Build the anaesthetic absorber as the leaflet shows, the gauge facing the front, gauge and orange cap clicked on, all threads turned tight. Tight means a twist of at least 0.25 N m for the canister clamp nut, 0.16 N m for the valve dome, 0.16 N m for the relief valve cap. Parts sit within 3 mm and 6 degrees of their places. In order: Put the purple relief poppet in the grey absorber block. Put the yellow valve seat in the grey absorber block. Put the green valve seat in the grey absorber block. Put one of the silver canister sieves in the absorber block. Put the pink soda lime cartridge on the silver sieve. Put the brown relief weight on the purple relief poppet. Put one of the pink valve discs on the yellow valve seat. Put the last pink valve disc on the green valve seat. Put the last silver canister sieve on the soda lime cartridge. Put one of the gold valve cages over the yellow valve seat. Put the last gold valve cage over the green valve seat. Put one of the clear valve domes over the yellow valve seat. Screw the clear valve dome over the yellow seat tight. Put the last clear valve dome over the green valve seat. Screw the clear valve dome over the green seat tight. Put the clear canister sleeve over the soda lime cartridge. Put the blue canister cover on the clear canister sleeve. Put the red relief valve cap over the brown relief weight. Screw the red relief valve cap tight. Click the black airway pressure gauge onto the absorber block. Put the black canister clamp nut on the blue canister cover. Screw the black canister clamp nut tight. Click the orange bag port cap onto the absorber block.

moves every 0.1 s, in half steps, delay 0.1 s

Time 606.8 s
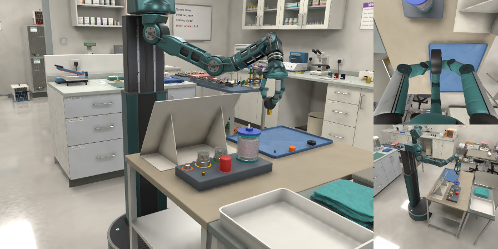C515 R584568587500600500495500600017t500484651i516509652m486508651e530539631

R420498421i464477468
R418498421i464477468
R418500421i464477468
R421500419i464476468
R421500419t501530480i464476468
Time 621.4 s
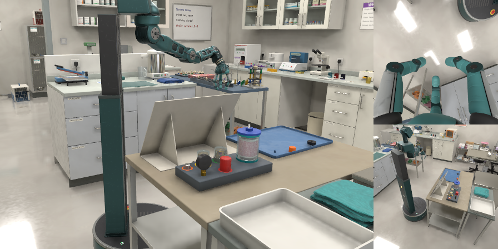C515 R557589803501600500412501548047t500468653i528516652m472516652e499534761

B504500505
B514500510
B527500519
B538501528
B548501535
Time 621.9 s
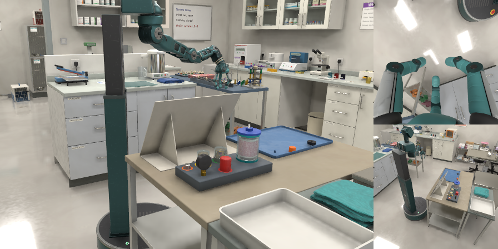C515 R559589809501600500410501545047t500468653i528516652m472516652e502535764

R506506504 B556502540
B562502544
B565503547
R500500502 B567503547
R500500502 B565503545
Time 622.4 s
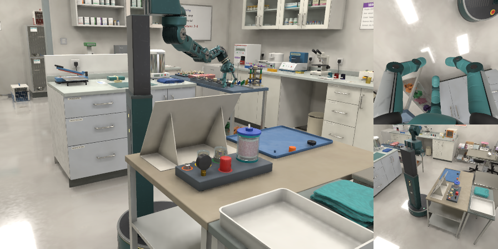C515 R572589835501600500405501530047t500468653i528516652m472516652e521535780

B562502542
B556502538
B548502534
B538501528
B527501518
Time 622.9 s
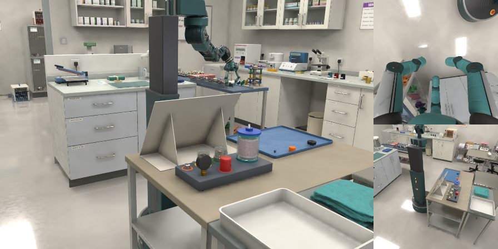C515 R580590860500600500401500516047t500468653i528516652m472516652e538534800

R498496496 B515501510
B505500502
B500500493
B500500486
B501500480
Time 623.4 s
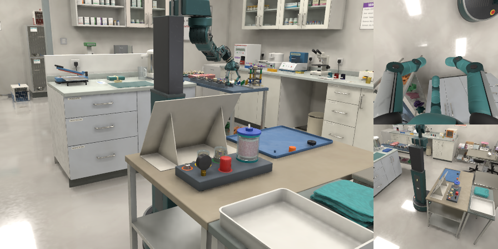C515 R583589864501600500401501514047t500468653i528516652m472516652e542534804

B502500474
B502500468
R502500498 B502500461
R500498496 B503500455
B503500450
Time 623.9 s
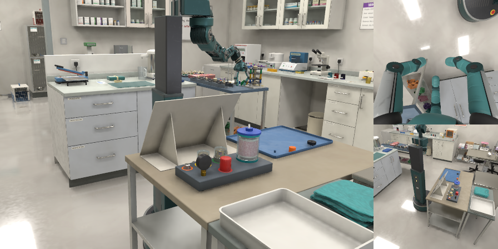C515 R600590854501600500403501525047t500468653i528516652m472516652e552535800

B503500445
B504500440
B504500435
R502500498 B504500430
R502500498500502500500 B504500426
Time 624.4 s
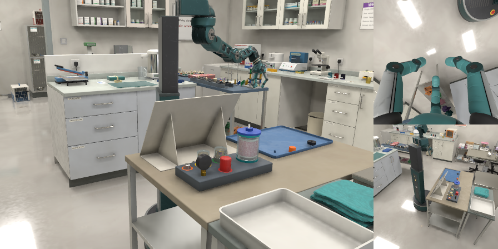C515 R628590829501600500411501546047t500468653i528516652m472516652e569535787

R500498498 B505500423
B505500421
B505500418
B505500415
R500500498 B505500414
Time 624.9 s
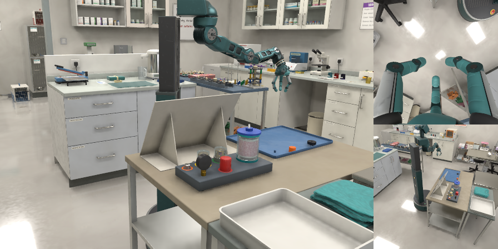C515 R657589787500600500429501570047t500468653i528516652m472516652e588534765

B506500413
B506500413
B505500412
B505500413
B505500415
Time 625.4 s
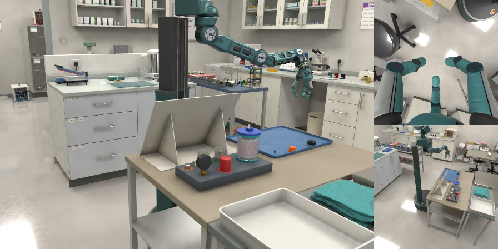C515 R673590734500600500455500589047t500468653i528516652m472516652e600534735

B505500417
B505500419
B505500422
B505500425
R500500502 B505500429
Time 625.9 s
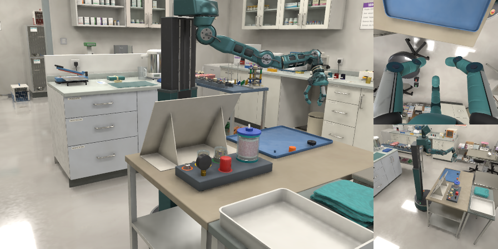C515 R671589682500600500483500599047t500468653i528516652m472516652e602534705

B505500433
B504500437
B503500443
B503500449
R500498502 B503500455
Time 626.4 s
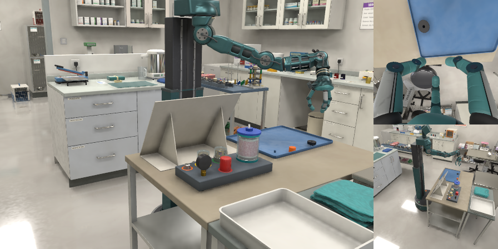C515 R660590644500600500506500600047t500468653i528516652m472516652e598534681

B503500460
R500500502 B502500466
B502500473
R500500502 B501500480
R500500502500498500500 B501500487
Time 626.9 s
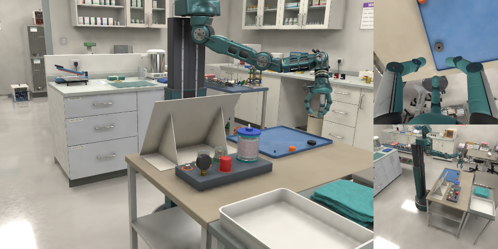C515 R650589624500600499519500598047t500468653i528516652m472516652e592535668

R502500502 B501500493
hold
hold
hold
hold
R499502512500502500500t500498500i502501500m498501500
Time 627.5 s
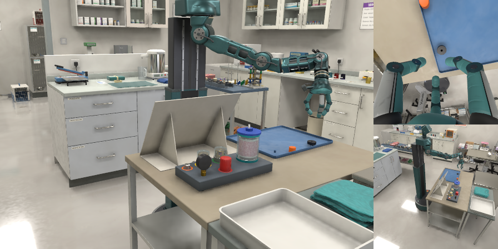C515 R649590622500600500520500598047t500468653i528516652m472516652e591534665

R499506522500504500500
R498516528500504500500
R498522528500504500500
R499526520
R500522508502502500500
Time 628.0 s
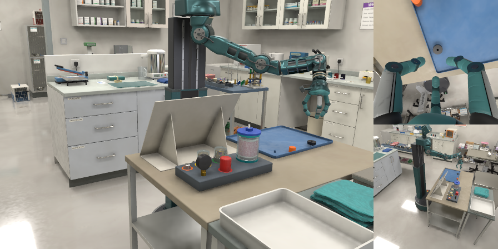C515 R648592627500600499523501597051t500466653i529517652m471517652e591539668

R498514502
hold
hold
R500500498
hold
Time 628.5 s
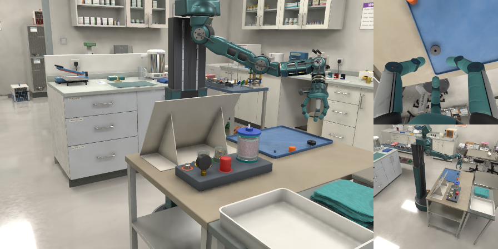C515 R648596628500600500524500597051t500466653i530517652m471517652e591539669

hold
R500500500
R500508500e500510502
R500522500e500524502
R498538500e500538502
R500550500e500542500
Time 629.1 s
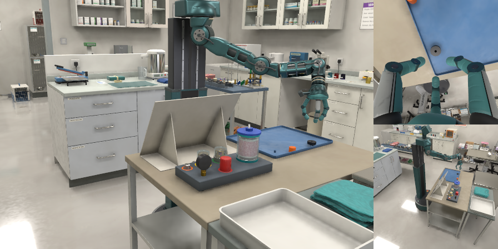C515 R648597628500600500524500597051t500466653i530517652m471517652e591541669

R500552500e500542500
R500544500e500540500
R500538502e500540502
R500538502e502540502
R500540500e500540500
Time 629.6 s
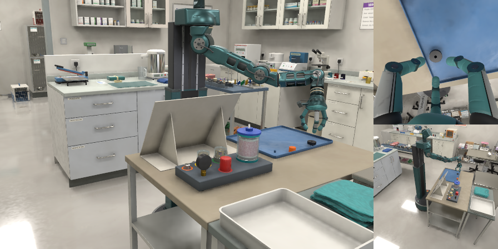C515 R648610628500600500524500597051t500466653i530517652m471517652e591552669

R500540500e500540500
R500534500e500540500
R500524500e500538500
hold
hold
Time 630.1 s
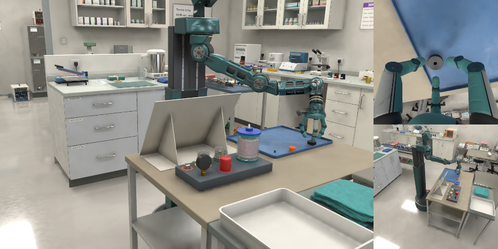C515 R648620628500600500524500597051t500466653i530517652m471517652e591563669

hold
hold
hold
R498508498
R498514498
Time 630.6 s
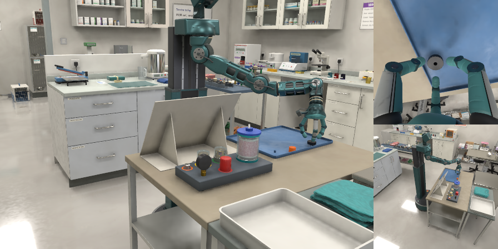C515 R648620628500600500524500597051t500466653i530517652m471517652e591563669

R498522498
R498526500t500503500i498499500m502499500
R498522500t500509500i493496500m507496500
R500514500t500512500i490494500m510494500
Rt500511500i490494500m510494500
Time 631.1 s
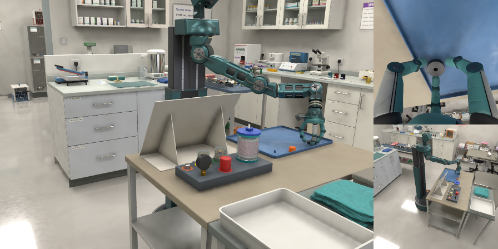C515 R648625628500600500524500597047t500469653i528516652m472516652e591564669

Rt500504498i495497498m505497498
Rt500507496i491495495m510494495
Rt500511494i485491491m516491491
hold
R500500500i486492494
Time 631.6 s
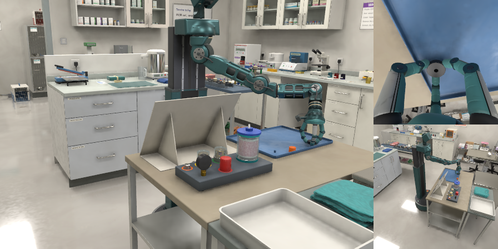C515 R648626628500600500524500597032t500476651i521512651m478513652e591564669

hold
hold
hold
R500492500e502490500
R500478500e502476500
R500462500e500464500
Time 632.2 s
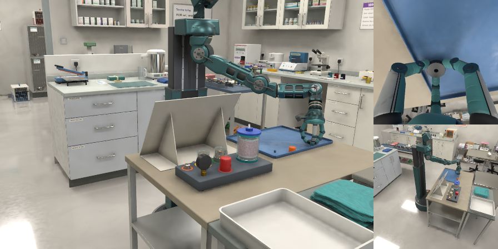C515 R648625628500600500524500597032t500476651i521512652m478513652e591563669

R498450500e500460500
R498446500e500458500
R500452500e500456500
R500456500e500458500
R500458500e500460500
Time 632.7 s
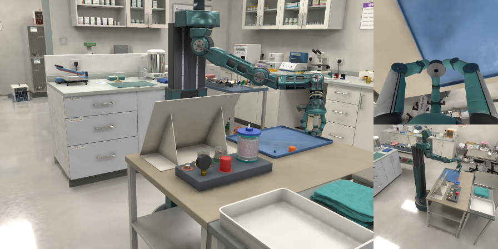C515 R648613628500600500524500597032t500476651i521512652m478513652e591552669

R500460500e500460500
R498462500e500460500
R498460500e500458500
R500460500e500456500
R500470500e502456500
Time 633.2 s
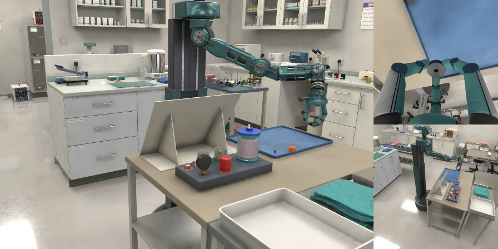C515 R648602628500600500524500597032t500476651i521512652m478513652e591541669

R500484500e502470500
hold
hold
hold
hold
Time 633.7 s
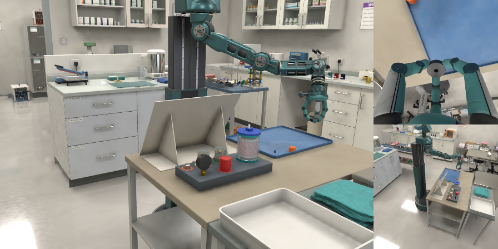C515 R648598628500600500524500597032t500476651i521512652m478513652e591535669

R486494491
R471490478498498500500
R452490463
R439486452500496500500
R423484441502494500500
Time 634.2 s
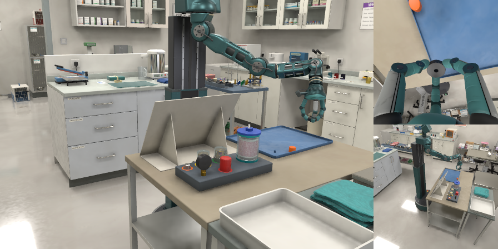C515 R643596624500600499523501597032t500476651i521512652m478513652e586543667

R418482435500494500500
R414482431500494500500
R416480433500494502500
R416480433500494502500
R416482433500494500500
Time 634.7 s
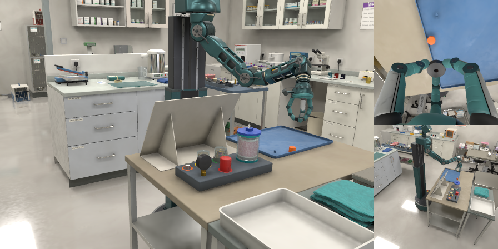C515 R621592607500600500518500598032t500476651i521512652m478513652e572555660

R414482431500494500500
R414482431500494500500
R414480431500494500500
R412480431500494502500
R414482431498494502500
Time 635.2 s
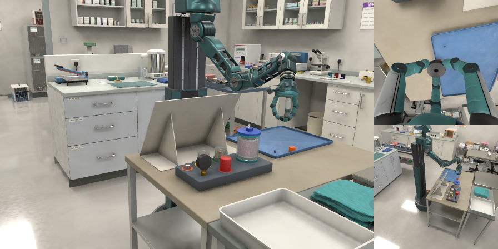C515 R598587588500600500512500599032t500476651i521512652m478513652e560558650

R416482431498494500500m515490492
R414480431500494500500m515490492
R414480431500494500500t500510496m515490492
R416482435500496500500m515490492
R420482437498496500500i486492493m515490492
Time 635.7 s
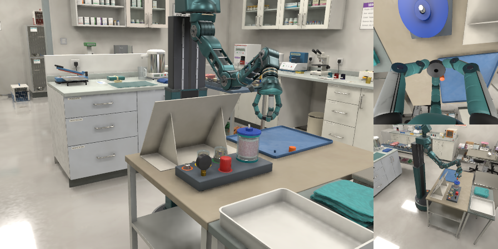C515 R575582570500600500506500600032t500476651i521512652m478513652e549555639

R429486444498494500500t500511496i485492493m515489492
R441488452m516489492
R458498465500496500500i485491493m516489492
R473504478t500512495i484491492m516489491
R487506489m517488491
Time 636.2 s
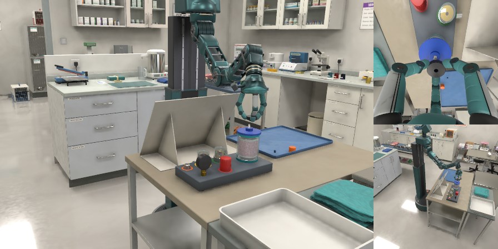C515 R558579557500600500503500600032t500476652i521512652m478513652e540550630

Rm517488491
Rm517488491
Rm517488491
Rm517488491
R500504500m517488491
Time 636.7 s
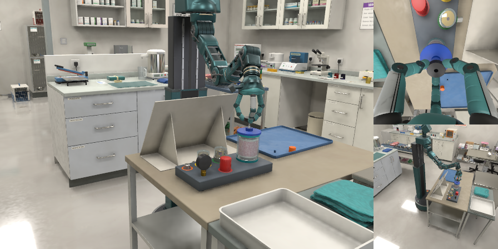C515 R556580555500600500502500600032t500476652i521512651m478513652e538549630

R500508500m517488491
R500510502m517488491
R500510502m517488491
R500510500m517488491
R500508500m517488491
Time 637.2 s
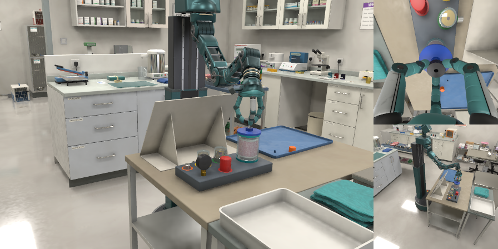C515 R556582555500600500502500600032t500476652i521512651m478513652e538550631

R500506500m517488490
Rm517488490
Rm517488490
R500498500m517488491
Rm517488491
Rm517488491
R500502500t500510496i486492494m515489493
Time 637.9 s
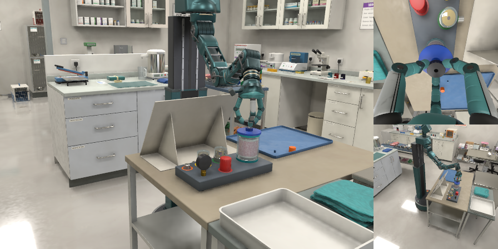C515 R556583555500600500502500600032t500476652i521512651m478513651e538551631

R500508500t500509496i488493494m513490493
R502510500500522500500t500508497i489494495m512491494
R502506500502562500500i490494496m511491494
R500502500502592500500t500507498m511491495
R500502500500602500500i490495496m510491495
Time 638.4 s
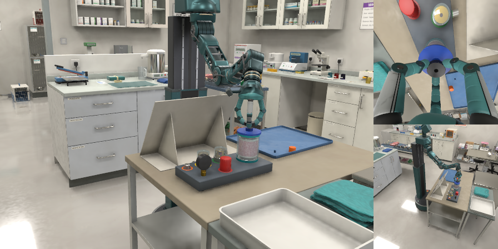C515 R556584555500600500530500595032t500476652i521512651m478513651e540549630

R500502500500604502500i491495496m510492495
R502502498500604502500t500506497m510492495
R502502500500582502500t500503499i495497499m505496498
R502502498500540500500t500499500i499500500m500500501
R502502498500490500500i501500500m499501500
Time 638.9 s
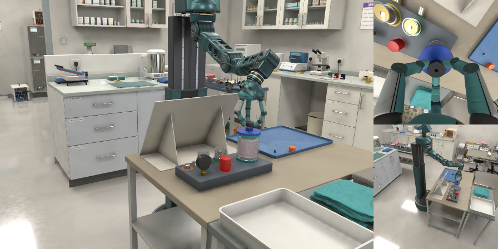C515 R556584555500600500591501542034t500476652i522513652m478513651e547534624

R502502498500444498500t500499500i501501500m498501500
R502504498500414498500t500498500i501501500
R500502500500396500500t500498500i502501500m497501500
R498500500500390500500m499501500
R498500500500388500500i501501499
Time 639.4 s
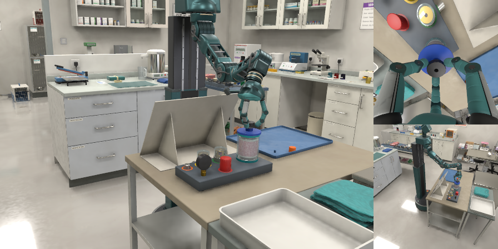C515 R556585555500600500547500588040t500473652i525514652m475514652e544545629

R496500500498398500500t500503500i498499500m502499501
R496500498498438500500t500504500i497498500m507496500
R498500500500488500500t500504501i492496501m503498501
R500500500502548500500t500504500i497498500m499500499
R500500500500592500500t500501500i499500500m503498499
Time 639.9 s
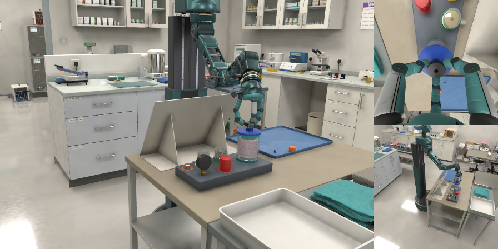C515 R556584555500600500498500600036t500475653i522513653m476514653e538551631

R500502500500610500500t500505498i497498498m508495497
R500502500500612500500t500508497i491495496m512493496
R500500500500608502500t500509496i489494495m512493496
R500498500500600502500t500507497i491495496m508495497
R500498500500566502500t500502499i497498499m503498499
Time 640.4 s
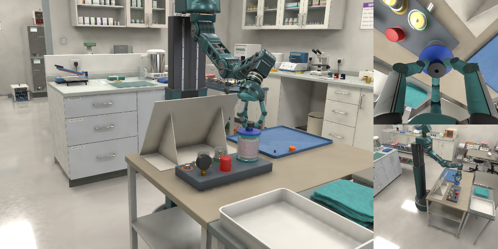C515 R556585555500600500581500558033t500477652i522513652m478513652e545540626

R502498500500522500500t500499500i501500500m499501500
R502498500500470500500t500498500i501501500m498501500
R502500500500428500500t500498500i502501500m498501500
R500500502500406500500t500497500i502501500m497502500
R498500502500396500500t500496500i504502500m496502500
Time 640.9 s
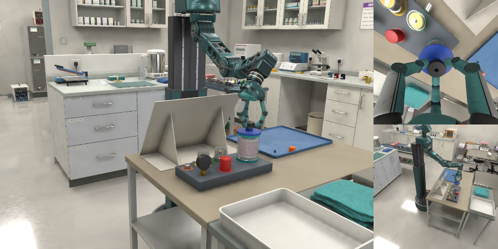C515 R556585555500600501572500569038t500474653i525514653m476514652e546539626

R498502500500390498500m498501500
R498502500500386498500t500497500i501501500
R498500498498412500500t500505500i493496500m505497500
R498500498498456500500t500505500i490494500m509495500
R500500500500512500500t500505500i495497500m504497500
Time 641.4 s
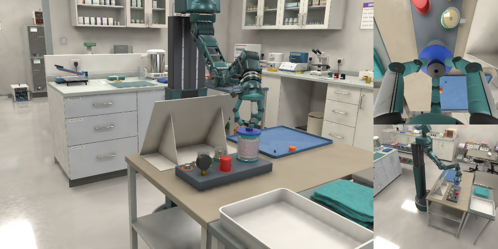C515 R556585555500600500493500600040t500472653i525514653m475514653e538551631

R500500502500568500500t500505500i499500499m500500499
R500502500500602500500t500502499i495497498m505497498
R500502498500612500500t500505497i491495496m509495496
R500500498500612500500t500508496i487492495m513492495
R500500498500606500500t500509497i487492495m513492495
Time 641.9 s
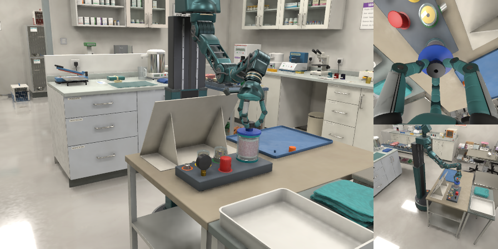C515 R556585555500600500560500580034t500476652i522513653m477513652e543546629

R500498498500588502500t500505498i492495497m508496497
R498498498500550502500t500501500i499499500m501500500
R498498498500502500500t500499500i501501500m499501500
R500498498500452500500t500498500i502501500m498501500
R500500498500418500500t500497500m498501500
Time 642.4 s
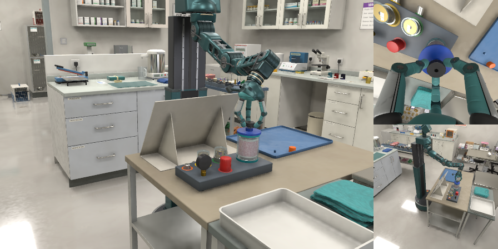C515 R556584555500600500588500548037t500475652i524514653m476514653e547533624

R498502500500400500500t500497500i501501499m497502500
R498502500500392500500t500496500i502501499
R500502502500388500500
R500500500500392500500t500502500i497498500m503498500
R500498500500428500500t500505500m505497500
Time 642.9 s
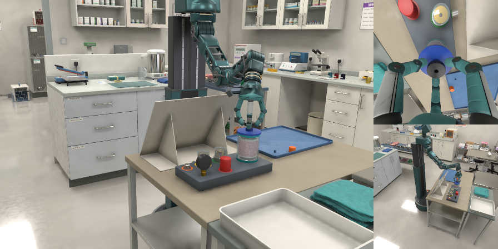C515 R556585555500600500513500599044t500470652i526515652m474515653e540550631

R500500500500478498500
R500502500500538498500t500505500i495497500m505497500
R500502500500584500500t500501500i499499500m501499500
R502500500500608500500t500503499i495497498m506496498
R502500500500612500500t500506497i491495495m511494495
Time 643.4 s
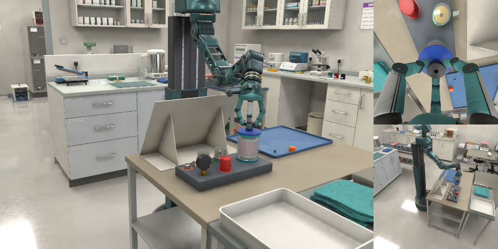C515 R556585555500600500531500595035t500475653i523513653m477513654e540550631

R502500500500610502500t500508496i488493494m513493494
R502498498500604502500t500507497i489494495m511494495
R502496498500574502500t500503499i495497498m505497498
Rt500499501i500500501m499500501
R502498498500480500500t500498501i501501501m498501501
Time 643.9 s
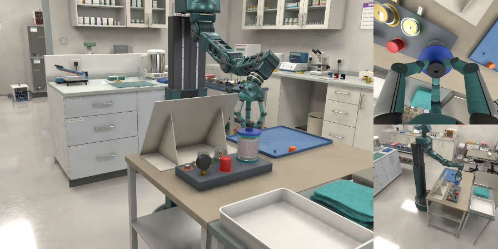C515 R556585555500600500591500542034t500476652i522513652m478513653e547533624

R502498498500436500500t500498500i502501500m498501500
R500500500500410500500t500498500m497501500
R500500500500398500500t500496499i503502499m496502499
R500502502500390500500t500496500
R496500500500388500500
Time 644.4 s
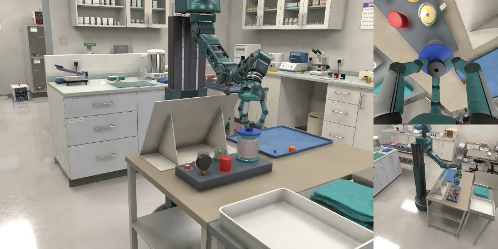C515 R557585555500600500544500590042t500471652i526515653m474515653e543545629

R494500500498404500500t500504500i499500500m505497500
R496500498498448500500t500510500i499500500m508495500
R500500500500500500500t500502499i496498499m503498499
R500500500502558500500t500502498i492496497m506497497
R500502500502596500500t500503497i490494496m508495495
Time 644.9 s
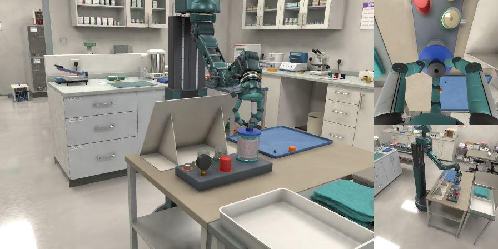C515 R556585555500600500495500600038t500476652i526515652m476514653e538551631

R500500500500612500500t500504498i493496497m505497497
R500500500500612500500t500504499m505497498
R500498500500608502500t500505499i494496498m506496498
R500498498500594502500i493495498m507496498
R500498498498556502500
